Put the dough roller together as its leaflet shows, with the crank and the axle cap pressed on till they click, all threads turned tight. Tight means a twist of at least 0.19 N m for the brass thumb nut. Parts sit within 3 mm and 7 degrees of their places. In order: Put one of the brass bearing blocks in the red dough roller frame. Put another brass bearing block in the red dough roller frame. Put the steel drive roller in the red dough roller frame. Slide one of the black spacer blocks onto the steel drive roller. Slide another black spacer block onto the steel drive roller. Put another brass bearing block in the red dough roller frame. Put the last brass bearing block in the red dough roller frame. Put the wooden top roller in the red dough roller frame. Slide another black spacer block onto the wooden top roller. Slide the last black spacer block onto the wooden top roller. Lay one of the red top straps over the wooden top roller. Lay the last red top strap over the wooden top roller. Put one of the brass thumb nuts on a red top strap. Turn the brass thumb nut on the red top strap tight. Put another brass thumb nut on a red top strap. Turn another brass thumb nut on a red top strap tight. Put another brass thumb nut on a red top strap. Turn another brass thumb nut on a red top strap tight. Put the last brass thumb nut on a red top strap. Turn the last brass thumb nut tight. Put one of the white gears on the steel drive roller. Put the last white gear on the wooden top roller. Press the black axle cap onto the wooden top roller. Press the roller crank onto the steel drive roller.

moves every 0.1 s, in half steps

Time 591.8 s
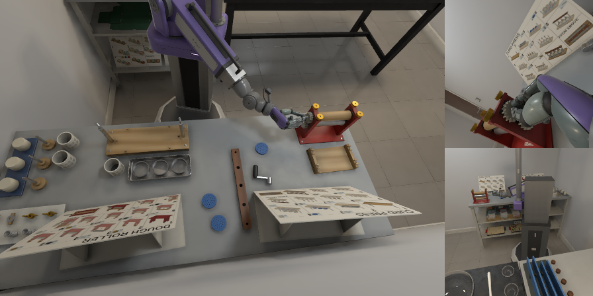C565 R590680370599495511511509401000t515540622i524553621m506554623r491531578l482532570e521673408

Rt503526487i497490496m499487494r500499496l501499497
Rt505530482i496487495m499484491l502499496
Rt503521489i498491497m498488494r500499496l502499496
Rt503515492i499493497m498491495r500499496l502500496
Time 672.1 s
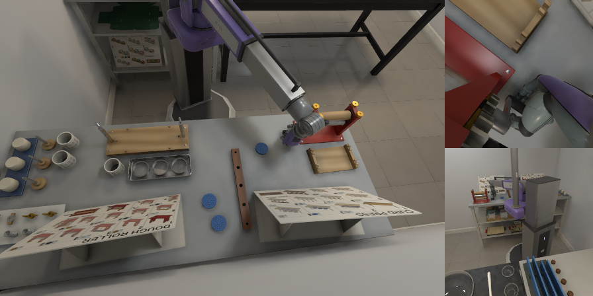C565 R584705367493561579504579439028t516527621i523569622m507570622r492528569l483530561e568649365

Ri501505501m499502501l500501504
Rt500498501i501506501r499502505l500500502
Rm500502501l500501506
Ri501507501m500503501r500500502
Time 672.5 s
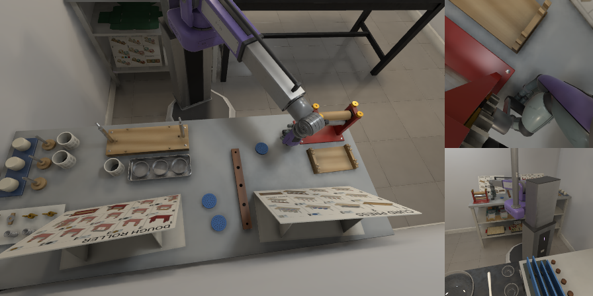C565 R584705367493561579504579439031t515524622i523569623m506570623r491531577l482532568e568649365

Rr500500501
R498500498
R500490488i501508500
R499480476i502508500
R490470472498500498500i501506500m500500499
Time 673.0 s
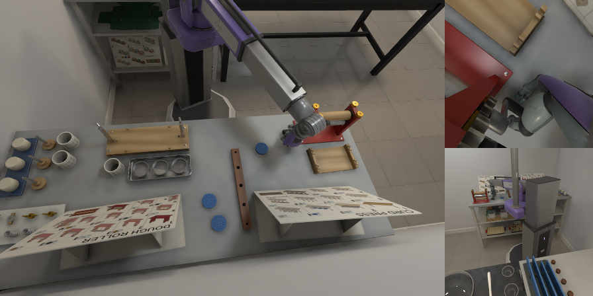C565 R584703365493561579504579439036t515524622i524576623m506573624r491531578l482532570e568647362

R481464479493502493500i500497500
R481464493484508484500i499494500m500499500
R485466504477514473500m500499500
R494464511471518464500
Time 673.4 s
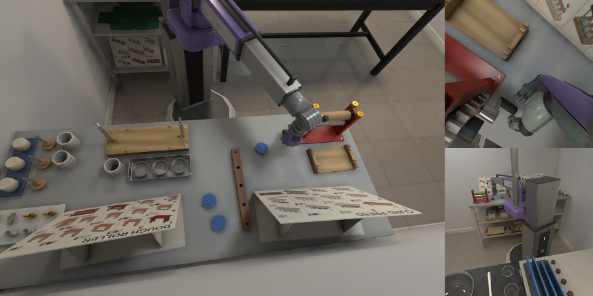C565 R581697362504569573509572431033t515524622i524572623m506572623r491531578l482532570e560640366

R504460513465520459500
R506456515464524457500
R506454515465526457500
R508458517471524462500
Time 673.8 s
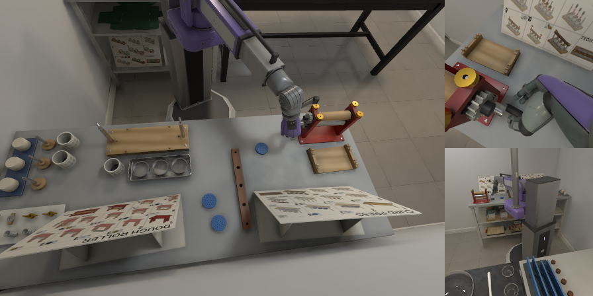C565 R584689364535579551514549414033t515524622i524571623m506571623r491531578l482532570e546635384

R510468517474520466500
R515492520483514477500
R521516521492508487500
R522526517
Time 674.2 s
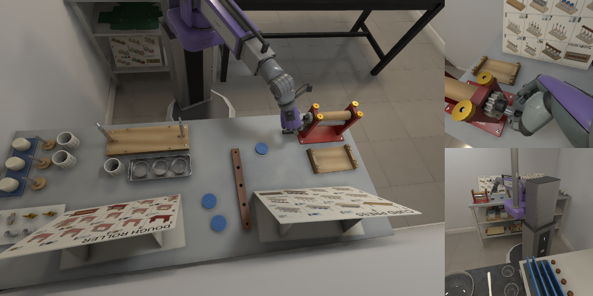C565 R588686367553577536512535407033t515524622i524571623m506571623r491531578l482532570e541638396

R518524515498502498500
R509514507
hold
hold
hold
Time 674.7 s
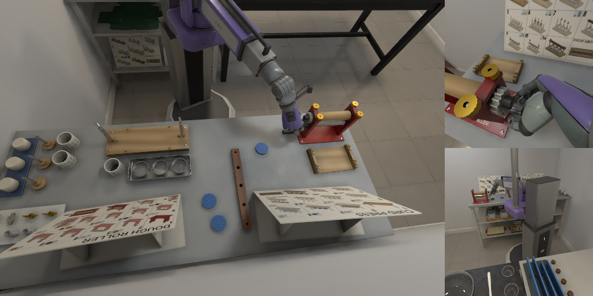C565 R591690369554577535512534407033t515524622i524571623m506571623r491531578l482532570e543641398

Rt500504500i500494500m500497500
Rt500505500i500493500m500495500
Rt500505499i500492499
Rt500505500i500493499m500495500
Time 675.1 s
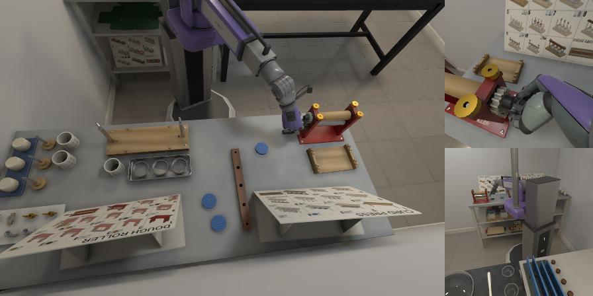C565 R591690369554577535512534407021t515529622i524563623m506567623r491531578l482532570e543641398

Rt500504500i500495499m500495500
Rt500499500i500501500m500495500
Rm500495500
R498498502t500507498i499499500m500498499
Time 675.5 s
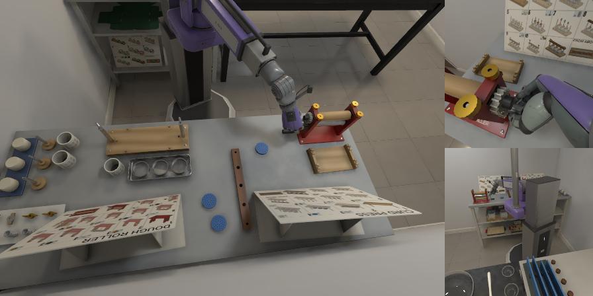C565 R591690369554577535512534407019t515528622i524563623m506562623r491531578l482532570e543641398

Rt501520493i498492498m500493496r500499497l500500498
Rt503530487i498486496m499487493r500499496l501499496
Rt504531486i498483495m499483492r500499496
Ri498484495r500499496l502500496
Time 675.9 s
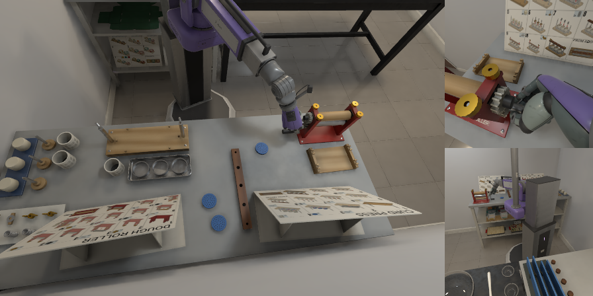C565 R591690369554577535512534407015t515532621i524561623m506562622r491530575l483531566e543641398

Rr500499496l501500496
Rr500499496l501500496
Rr500499496l501499496
Rt504531485r500499496l500500496
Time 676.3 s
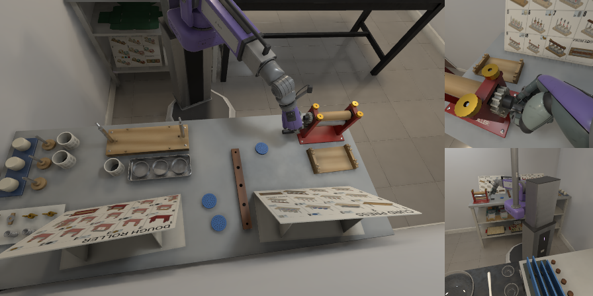C565 R591690369554577535512534407015t515532622i524561623m506561622r492529571l484531561e543641398

R500498502494500499500r500499496l500500497
R504498503488500498500r500499496l500500498
R506498503490500499500r500500496
R506498503
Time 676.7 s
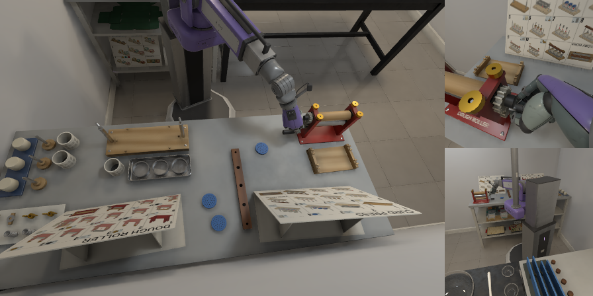C565 R592690369554578530512529405014t515532622i523561623m506561622r492528566l483531557e544641401

R506498503
R508498503
R512498504t505530485r500500497
R512498504
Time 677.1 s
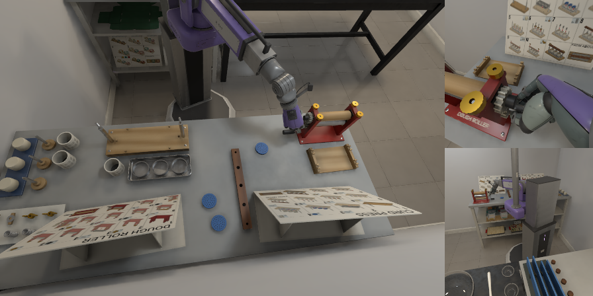C565 R592690369554579530511529405014t515532622i522561622m506561622r492528565l483531557e544641401

R512500504
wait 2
R500500502
R490500501
R486500498
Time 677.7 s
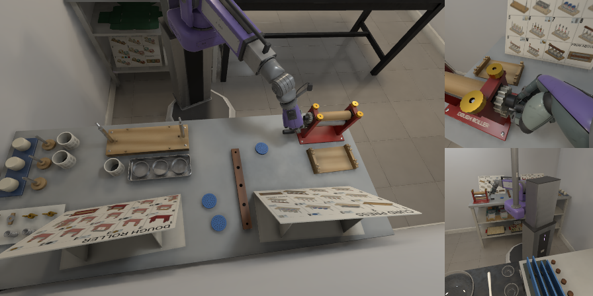C565 R592690369554579530511529405014t516532621i523562623m506562623r492528565l483531556e544641401

R486500498500498500500
R488498498
R490500499500500498500
hold
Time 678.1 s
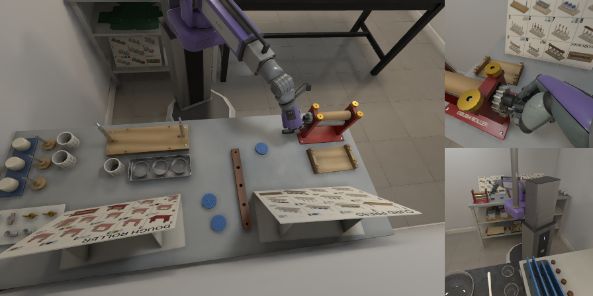C565 R591690369554578531512528405014t517532621i524562623m507562623r492528565l483531556e542642401

R490498499
hold
R490498499
hold
R494498499t501529486r500501498
R504498501500500502500
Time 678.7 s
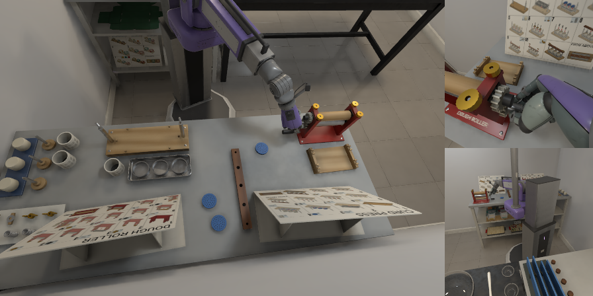C565 R591690369555578530513528405015t517532621i524562623m507561622r492528565l483531556e542642401

R506498501
R504498501
hold
hold
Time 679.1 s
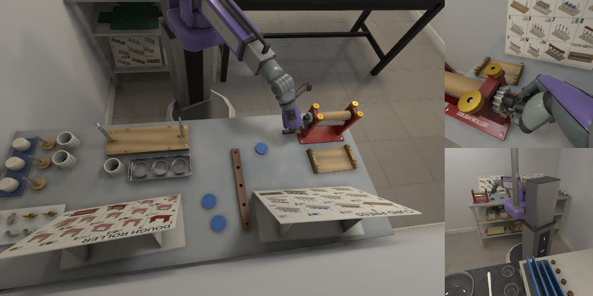C565 R592690369554578530512528405014t516532621i524562623m506561623r492529564l483531556e543642401

R502498502t502523491i498488497m499488495
Rt501508497i499496499m500496498r500500499l500500501
Rt500499500i500501500m501500500r500500501l501500500
R498500500m500501500r499500500l501500500
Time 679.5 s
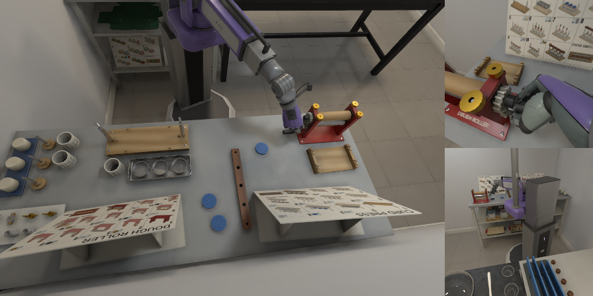C565 R592690369554579530512528405017t516531622i523563623m507563623r492529565l483531556e544641401

R498498500r500500499l501500500
Rt500500499i500501500m500501500r500500499l499500500
R498496500t500498500i500503500m500503500l499500500
R496494499t500493500i501508500m500507500r500500503l500500504
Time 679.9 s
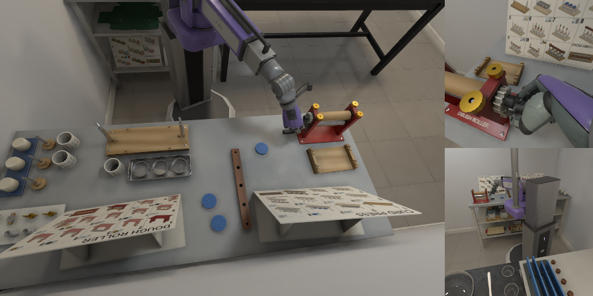C565 R592689369554578530512528405022t516529621i523565623m506566623r492529565l482531556e544641401

R490488497t500492500i501512500m500508500r500499505l500500508
R485482494t500495500i500508500m500505500r499502509l501500508
R475472491i500502500r499502507l500501508
R461464487i500498500r499501504
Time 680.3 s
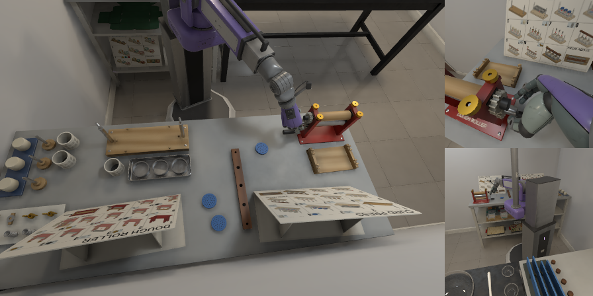C565 R588685367554578530512528405036t515522622i524574623m506572623r492530574l482531566e541639400

R441464486r500501503l500501505
R425468488r500501503l500501502
R419472489l500501502
R424474492l500501502
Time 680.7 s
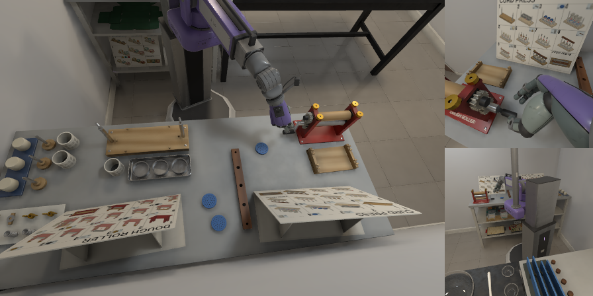C565 R573679365554578530512528405035t516522622i524572623m506572623r491531578l482532569e529633399

R439478492
R454484494
R474492496
hold
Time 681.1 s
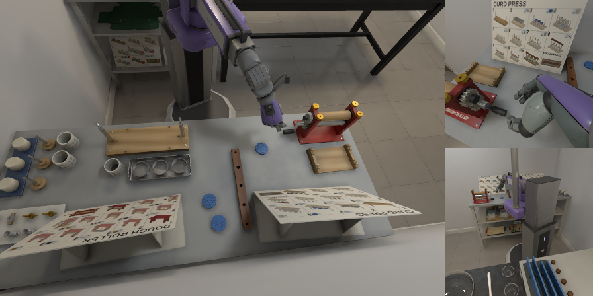C565 R565676364554578530512528405035t516522622i524572623m506572623r491531578l482532570e521631398

hold
hold
R506510497507496507500t499497500i500504500m500504500
R515524494512492514500
R523538491519486521500
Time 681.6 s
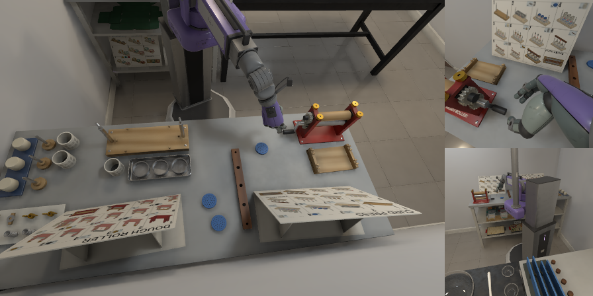C565 R567679363550579535513533407040t515520622i524575623m506575623r491531578l482532570e524631395

R526546489525482526500
R530552484530480532500
R533556482535478539500
R534554485537478541500
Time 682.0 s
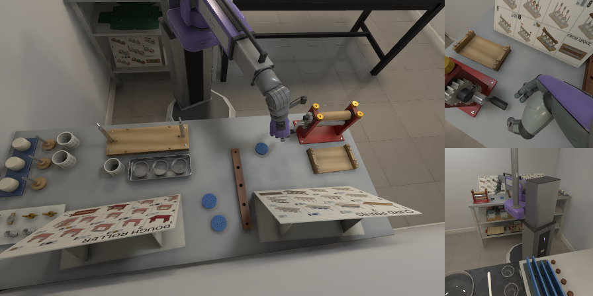C565 R572690361526578558516555418042t515520622i524576623m506576623r491531578l482532570e539635377

R534550486536480543500
R533544494533482541500
R533536507527486536500
R529532522517490523500
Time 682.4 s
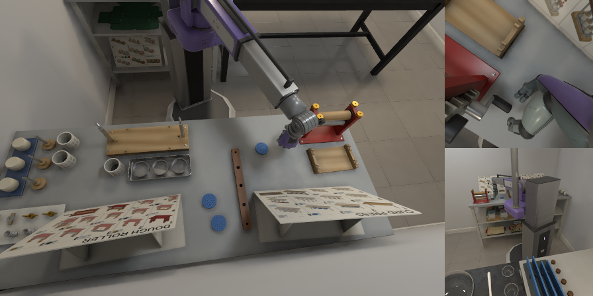C565 R579699361497564577506577436042t515520622i524576623m506576623r491531578l482532570e561643361

R522530533509496511500
R515524536
R510516528
R506508515
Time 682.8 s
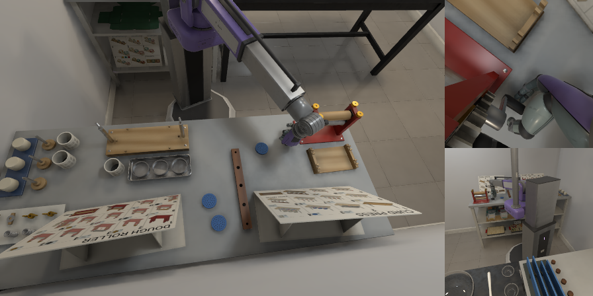C565 R583704367492561579503579439039t515520622i524573623m506574623r491531578l482532570e568648364

hold
Ri500505501m500504501
Ri501507501m500505501
hold
Rt500504500i501500500m500498500
Rt500507500i501496500m500494500
